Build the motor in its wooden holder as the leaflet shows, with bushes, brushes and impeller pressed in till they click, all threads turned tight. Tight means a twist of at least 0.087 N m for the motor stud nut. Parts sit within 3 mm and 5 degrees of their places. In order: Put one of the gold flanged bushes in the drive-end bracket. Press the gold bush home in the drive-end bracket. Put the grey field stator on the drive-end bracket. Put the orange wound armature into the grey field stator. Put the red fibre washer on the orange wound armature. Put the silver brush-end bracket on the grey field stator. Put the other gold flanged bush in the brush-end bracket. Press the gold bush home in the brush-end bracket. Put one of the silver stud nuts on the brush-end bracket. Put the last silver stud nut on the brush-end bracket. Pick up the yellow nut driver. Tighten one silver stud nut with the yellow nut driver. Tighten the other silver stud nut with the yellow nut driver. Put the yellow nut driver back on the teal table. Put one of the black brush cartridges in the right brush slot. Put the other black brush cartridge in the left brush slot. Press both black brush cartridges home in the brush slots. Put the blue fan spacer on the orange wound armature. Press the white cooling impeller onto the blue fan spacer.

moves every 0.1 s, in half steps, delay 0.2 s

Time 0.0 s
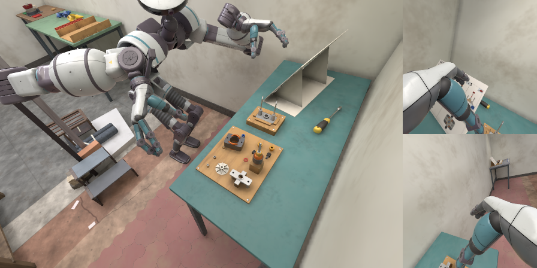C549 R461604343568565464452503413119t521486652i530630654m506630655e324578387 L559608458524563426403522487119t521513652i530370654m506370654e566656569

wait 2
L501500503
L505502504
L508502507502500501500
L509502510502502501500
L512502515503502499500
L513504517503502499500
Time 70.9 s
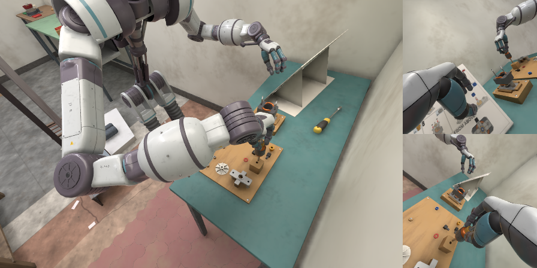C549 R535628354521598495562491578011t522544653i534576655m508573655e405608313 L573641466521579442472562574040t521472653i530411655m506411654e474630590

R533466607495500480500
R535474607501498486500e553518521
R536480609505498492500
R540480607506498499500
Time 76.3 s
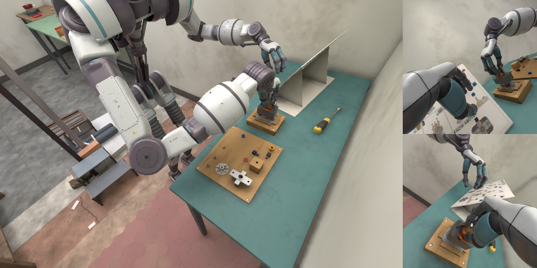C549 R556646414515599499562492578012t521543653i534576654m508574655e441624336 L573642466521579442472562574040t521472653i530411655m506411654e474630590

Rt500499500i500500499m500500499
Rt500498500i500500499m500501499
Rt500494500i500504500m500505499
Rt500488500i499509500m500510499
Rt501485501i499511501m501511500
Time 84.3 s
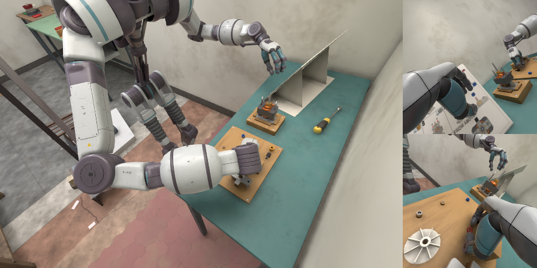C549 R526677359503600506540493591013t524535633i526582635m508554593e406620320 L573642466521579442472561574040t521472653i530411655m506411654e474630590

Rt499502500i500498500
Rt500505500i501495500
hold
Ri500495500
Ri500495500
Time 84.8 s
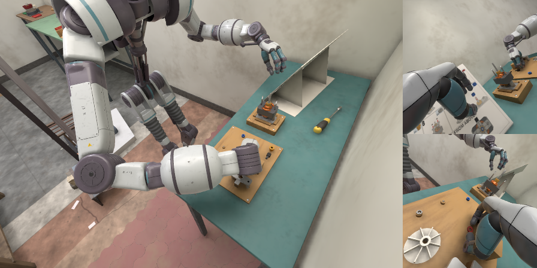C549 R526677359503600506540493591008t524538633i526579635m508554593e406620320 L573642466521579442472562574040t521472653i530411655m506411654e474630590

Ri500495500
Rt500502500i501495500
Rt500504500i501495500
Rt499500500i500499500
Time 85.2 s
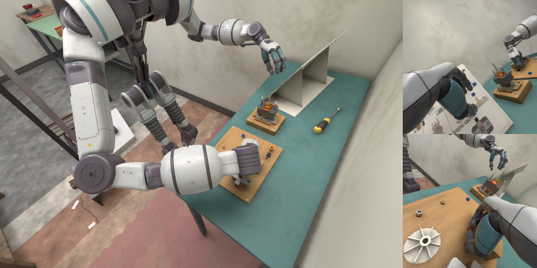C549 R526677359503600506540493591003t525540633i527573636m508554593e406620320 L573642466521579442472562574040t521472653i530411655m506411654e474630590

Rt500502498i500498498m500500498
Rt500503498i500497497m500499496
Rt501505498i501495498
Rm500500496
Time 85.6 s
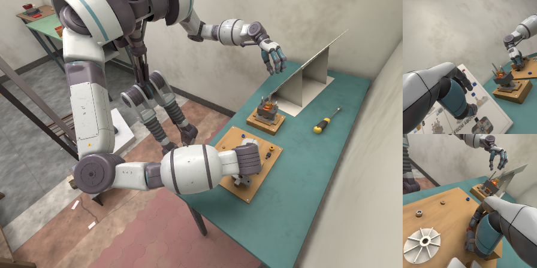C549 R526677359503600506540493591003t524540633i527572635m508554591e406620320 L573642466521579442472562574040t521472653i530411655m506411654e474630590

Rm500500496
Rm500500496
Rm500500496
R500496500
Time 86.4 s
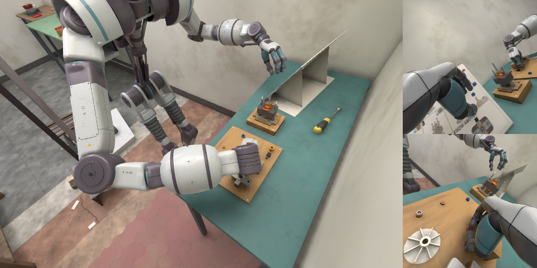C549 R526675359503600506540493591002t524540633i527572636m508554583e406619320 L573642466521579442472562574040t521472653i530411655m506411654e474630590

R508422525487508480500
R515420536485510472500
R520424549486510469500
R527428559488510470500e495496496
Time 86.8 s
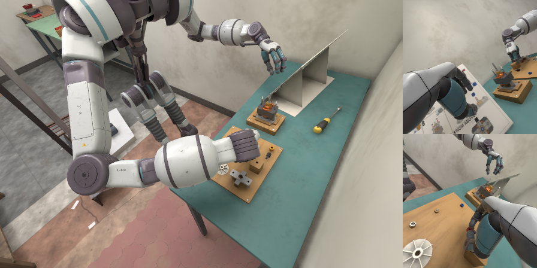C549 R528659363516599498544495590003t525540633i527572636m508555581e402616317 L573642466521579442472562574040t521472653i530411655m506411654e474630590

R536432570494510475500
R542436575500510481500
R547440581505512490500
R550444582511512498500
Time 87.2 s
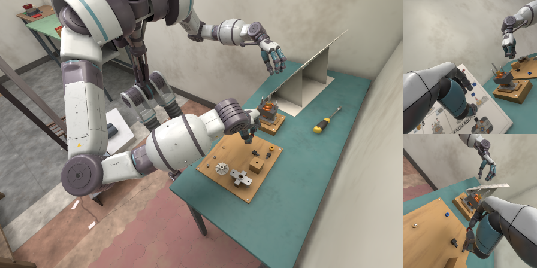C549 R535645376532594491549491587003t525540633i527572636m508555581e405617318 L573642466521579442472562574040t521472653i530411655m506411654e474630590

R552450585513510506500
R553456583515508517500
R555462581516506526500
R554468577515506528500
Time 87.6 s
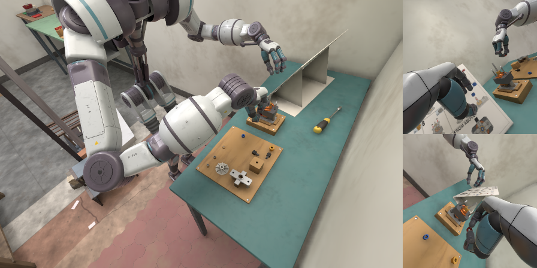C549 R546635394528596496556487582003t525540633i527572636m508555581e422619323 L573642466521579442472561574040t521472653i530411655m506411654e474630590

R551478576512506530500
R544488567508504525500
R535500554505502516500
R521510534502502508500
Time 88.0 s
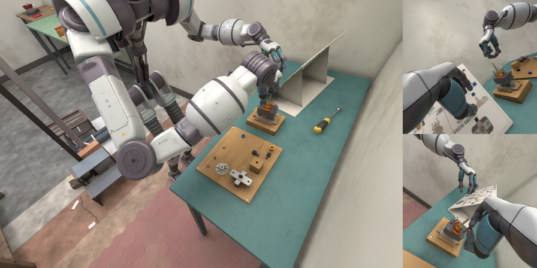C549 R555630409508600504561492579003t525540633i527572636m508555581e445616331 L574642466521579442472561574040t521472653i530411655m506411654e474630590

R509512515
R503508505
hold
hold
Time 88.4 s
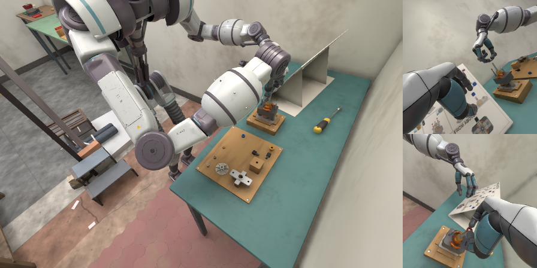C549 R558632414504600505562493578003t525540633i527572636m508555581e449616335 L573642466521579442472561574040t521472653i530411655m506411654e474630590

hold
hold
hold
hold
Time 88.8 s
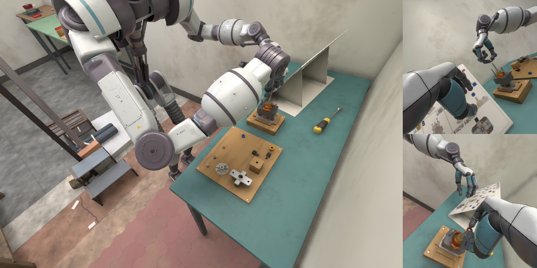C549 R558632414505600505562493578003t525540633i527572636m508555581e449617335 L573642466521579442472562574040t521472653i530411655m506411654e474630590

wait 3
R499502503501500497500
R500504504501500494500t501504499i501495497
R499508503502500496500
R500510500
R500516500
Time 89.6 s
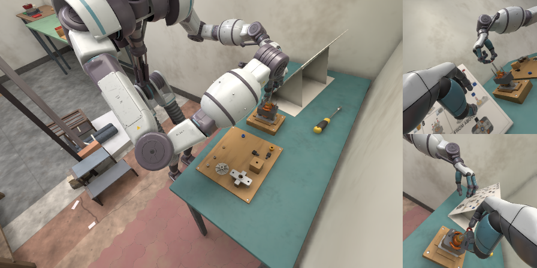C549 R558633415507600506562491578003t525540634i527572636m508555581e448618335 L573642466521579442472562574040t521472653i530411655m506411654e474630590

R500522500
R498528501
R498528501
R500528500
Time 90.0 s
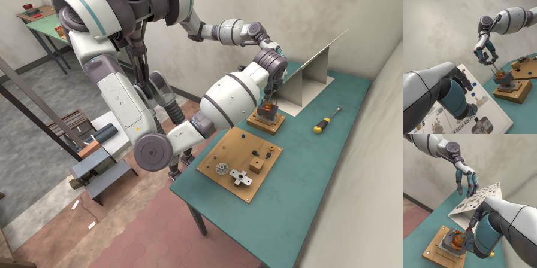C549 R558636415507600506562491578003t525540634i527572636m508555581e447620336 L573642466521579442472562574040t521472653i530411655m506411654e474630590

R500528500
R500530500
R500526500
R500520500
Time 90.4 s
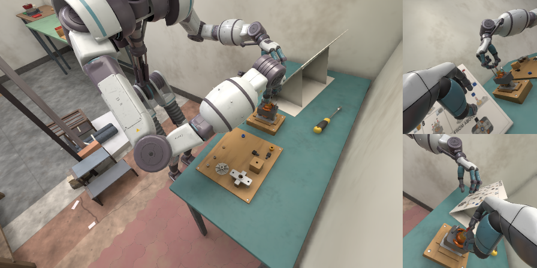C549 R558642415507600506562491578003t525540634i527572636m508555581e445622337 L573642466521579442472561574040t521472653i530411655m506411654e474630590

R500512500
R500506500
hold
hold
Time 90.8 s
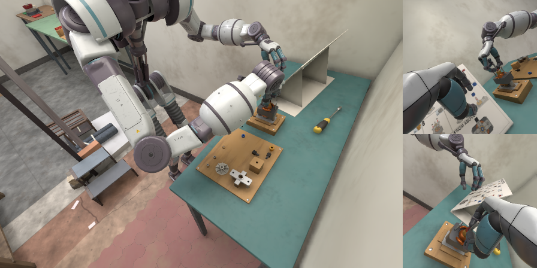C549 R558646415507600506562491578003t525540634i527572636m508555581e444623337 L573642466521579442472561574040t521472653i530411655m506411654e474630590

Rt500502499i500498499
Rt501500500i500499500
Rt500499500i500501500
hold
Rt500498500i500502500
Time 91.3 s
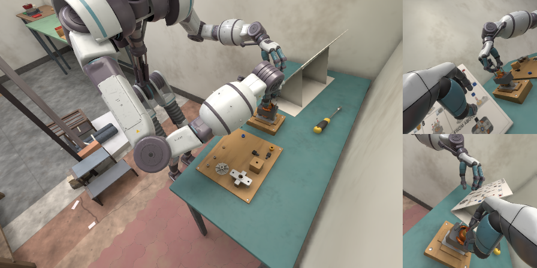C549 R558646415507600506562491578003t525539634i527572636m508555581e444623337 L573642466521579442472562574040t521472653i530411655m506411654e474630590

Rt500498500i500502500
Rt500495500i499506500m500500502
Rt500493501i499509500m500499506
Rt499494500i498509500m500499509
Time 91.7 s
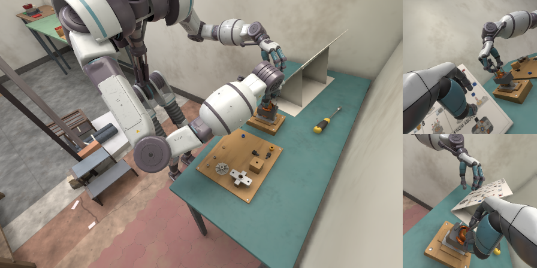C549 R558646415507600506562491578006t525538634i527574636m508555581e444623337 L573642466521579442472562574040t521472653i530411655m506411654e474630590

Rt499498499i499506500m500500507
Rm500500505
Rm500500503
R500494500e500492496
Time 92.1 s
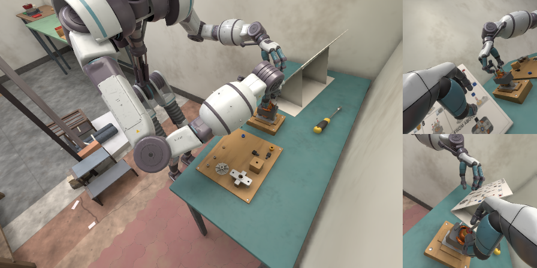C549 R558646415507600506562491578016t524532634i525584636m508554590e444623337 L573642466521579442472562574040t521472653i530411655m506411654e474630590

R500484500e503488493
R500466500m500501501e508484490
R500450500e513480490
R502434499
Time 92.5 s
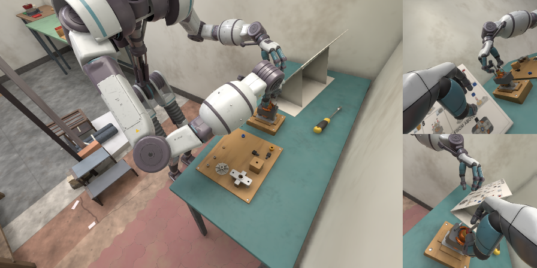C549 R558644415507600506562491578016t524532633i525584636m508554592e445621336 L573641466521579442472562574040t521472653i530411655m506411654e474630590

R502430499
R500442500500500500500
R500456500
R500474500
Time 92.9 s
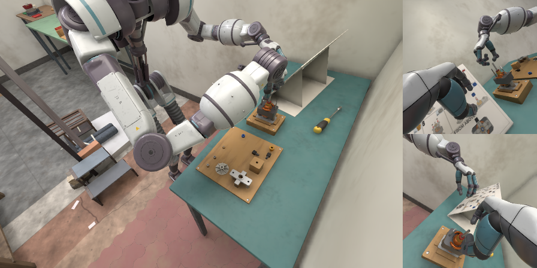C549 R558631415507600506562491578016t524532633i525584636m508555593e449616334 L573642466521579442472562574040t521472653i530411655m506411654e474630590

hold
hold
R500500500
hold
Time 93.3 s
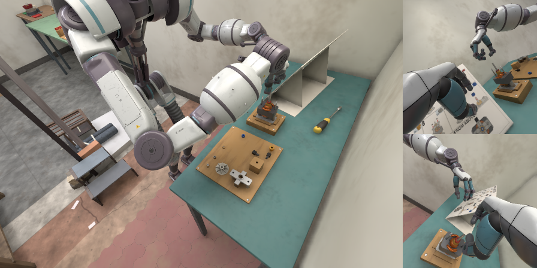C549 R558626415507600506562491578017t524532633i525584636m508555593e450615334 L573642466521579442472562574040t521472653i530411655m506411654e474630590

hold
Rt501497505i499504506
Rt501485515i497518516
Rt501469519i496535517
Rt500461513i498535510
Rt499469504i500526501
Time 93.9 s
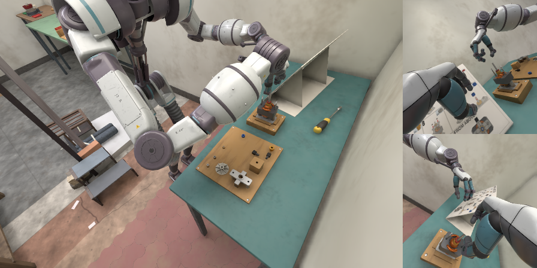C549 R558626415507600506562491578053t525510651i521612654m508555593e450614334 L573642466521579442472562574040t521472653i530411655m506411654e474630590

Rt496484499
Rt497494499i500504499
hold
Rt500506501i500498501
R497498495t500510502i500495502
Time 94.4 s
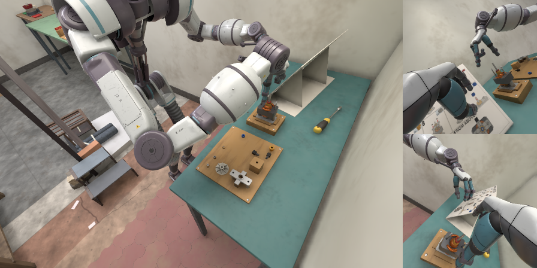C549 R558626415507600506562491578085t522486652i522630653m508555593e450615334 L573642466521579442472562574040t521472653i530411655m506411654e474630590

R491496485499500498500t500513501i500492502
R481496465499500494500t500511500i500490501
R469498446498502489500t500507500i500491500
R457502426494502483500i500492499
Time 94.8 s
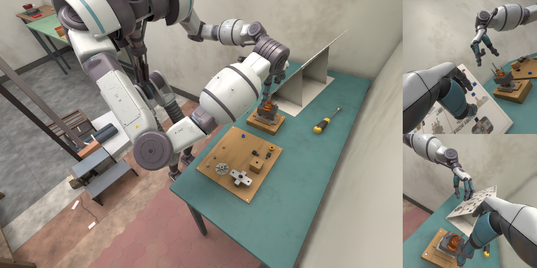C549 R557626413508600506562490578071t521497653i522621655m508555593e447614332 L574642466521579442472562574040t521472653i530411655m506411654e474630590

R448506412490502476500t499501498i499492499
R443512406486502473500i499496500
R441516405484504474500t500504500i500495500
R444520405486502481500t500505500i500497500
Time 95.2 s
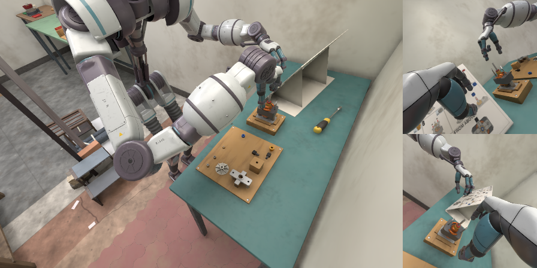C549 R549626397522598501561486578059t521503653i521610655m508555593e427616323 L573642466521579442472562574040t521472653i530411655m506411654e474630590

R446522404488502488500t500501500i500499500
R450524404490502495500t500508500i500493500m500500498
R450528404491502501500t500501500i500499500m500499500
R451530405494500506500t500504500i500497500
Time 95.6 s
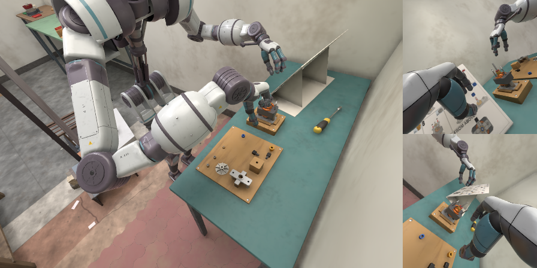C549 R538630377534594491561486578054t521507653i521608655m508555593e404615317 L573641466521579442472562574040t521472653i530411655m506411654e474630590

R451532405500500512500t500499500i500503500m500500501
R456534405506500517500t500499500
R460538407512498523500
R463544413518498529500i500501500
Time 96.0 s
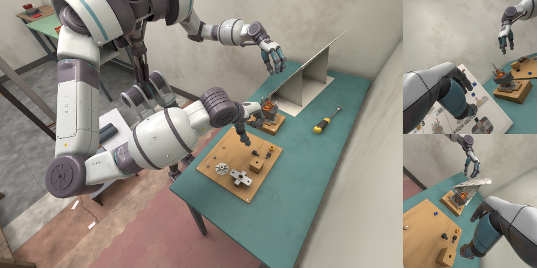C549 R528636358530595489562490578049t521510653i521605655m508554593e390609313 L573641466521579442472562574040t521472653i530411655m506411654e474630590

R466548418522498531500e500486493
R472556431522498529500e510496496
R476562442519498523500
R483564461512498516500
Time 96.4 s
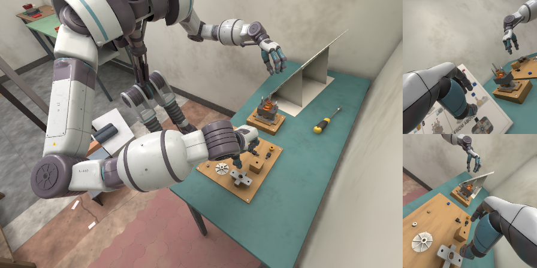C549 R519647339510599504562491578051t521509653i521607655m508554593e389607312 L573641466521579442472562574040t521472653i530411655m506411654e474630590

R491554477505498509500
R495540491500500504500
R499526498
R500510500
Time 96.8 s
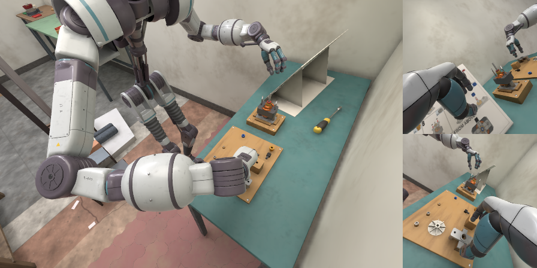C549 R516657334502599510561491578051t521509653i521607655m508554593e390610313 L573641466521579442472561574040t521472653i530411655m506411654e474630590

R500504500500500500500
hold
hold
hold
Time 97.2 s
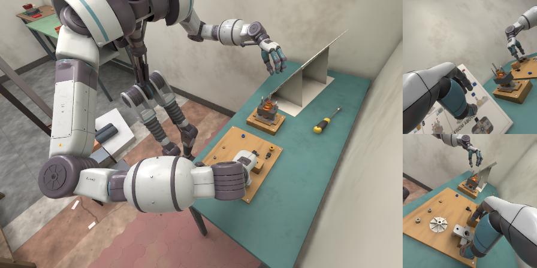C549 R516659333502599510562491578051t521509653i521607655m508554593e390611313 L573642466521579442472562574040t521472653i530411655m506411654e474630590

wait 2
R501506502
R501514502
R501522502
R500524500
R500524500
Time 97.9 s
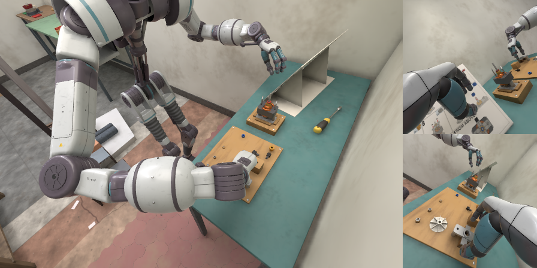C549 R516661334502599510562491578051t521509653i521607655m508554593e390612314 L573642466521579442472562574040t521472653i530411655m506411654e474630590

R500522500
R500516500
R500512500
hold
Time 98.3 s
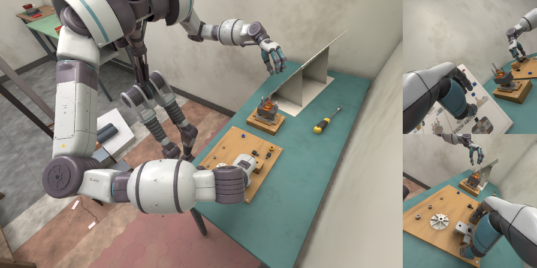C549 R516666334501599510562491578051t521509653i521607655m508554593e391613315 L573642466521579442472561574040t521472653i530411655m506411654e474630590

hold
hold
Rt500503500i500497500
Rt500507500i500494500
Rt500510500i500490500
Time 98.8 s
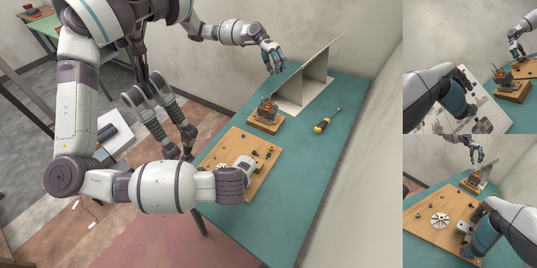C549 R516667334502599510562491578049t521510653i521605655m508554593e391614315 L573642466521579442472562574040t521472653i530411655m506411654e474630590

Rt500511500i500489500
Rt500504500i500495500
Ri501497500m500500499
Rt501510499i502490499m500500496
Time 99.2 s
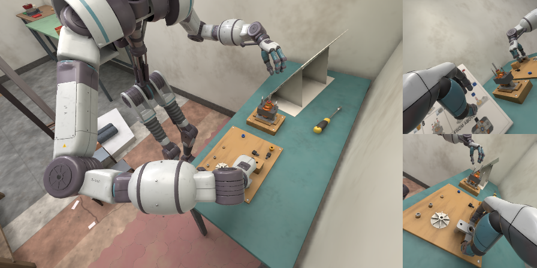C549 R516667334502599510562491578039t521517654i521598655m508555593e391614315 L573642466521579442472562574040t521472653i530411655m506411654e474630590

Rt501517498i502483498
Rm500500496
Rt501520497i502480497m500500496
Rm500500496
Rt501520497m500500496
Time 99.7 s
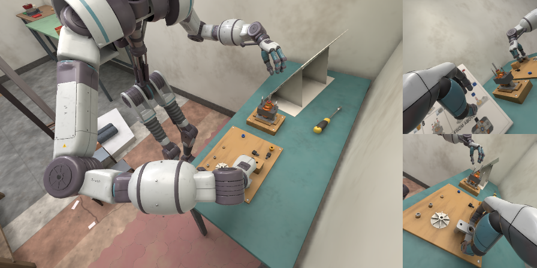C549 R516667334502599510562491578037t521518653i521597655m508555587e391614315 L573642466521579442472562574040t521472653i530411655m506411654e474630590

Rm500500496
hold
R500492500m500500496
R501480502
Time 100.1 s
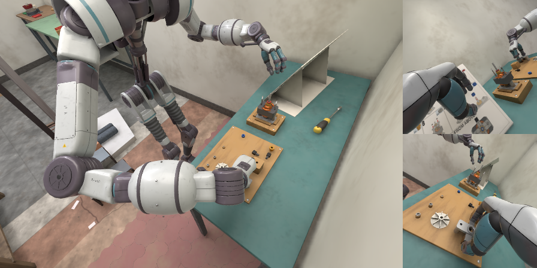C549 R516667334502599510562491578037t521518653i521597655m508555583e391614315 L573642466521579442472562574040t521472653i530411655m506411654e474630590

R502456503499500498500
R505436511496500498500m500501498e496474486
R510420524490500492500e492470484
R518416541486502485500e492474486
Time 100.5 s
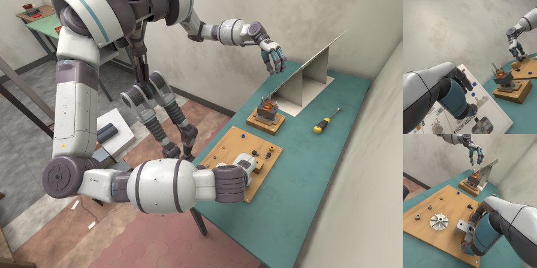C549 R516661334502600509562491578037t521518653i521597655m508555580e390611314 L573642466521579442472562574040t521472653i530411655m506411654e474630590

R524424558482502478500e488484491
R528430569479502473500
R533442581479502470500
R537448587482502471500
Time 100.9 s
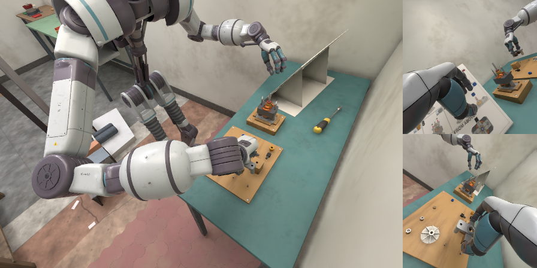C549 R521645343514599498562493578037t521518653i521597655m508556578e389607311 L573642466521579442472562574040t521472653i530411655m506411654e474630590

R542454592491502477500
R546456594497500483500
R549462595503500489500
R548466597506498494500
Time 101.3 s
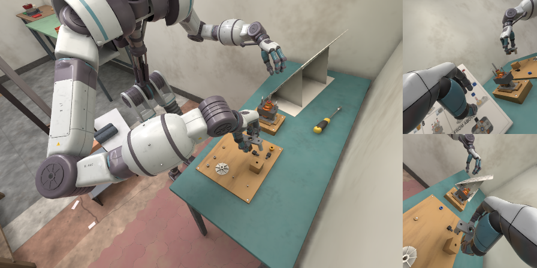C549 R529635360530595488562490578037t521518653i521597655m508556578e395610313 L573641466521579442472562574040t521472653i530411655m506411654e474630590

R550470596510498501500
R552470597511498507500
R553472594515498517500
R554476591516496523500
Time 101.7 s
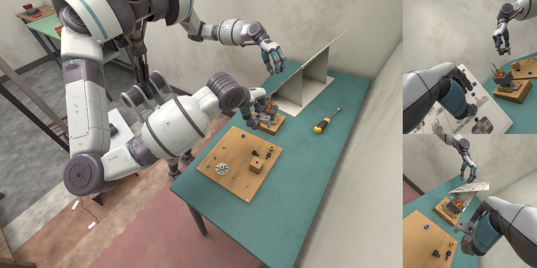C549 R539628380532594492561486578037t521518653i521597655m508556578e413615318 L573642466521579442472561574040t521472653i530411655m506411654e474630590

R555480590518496529500
R554484589516496530500
R550492585514498527500e607486545
R543502577511498522500e584490542
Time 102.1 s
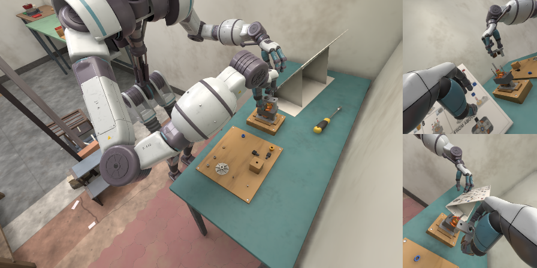C549 R549624399515599504562488578037t521518653i521597655m508556578e438614326 L573642466521579442472561574040t521472653i530411655m506411654e474630590

R530518557506498513500
R518528533503500505500
R506530513
R502522503
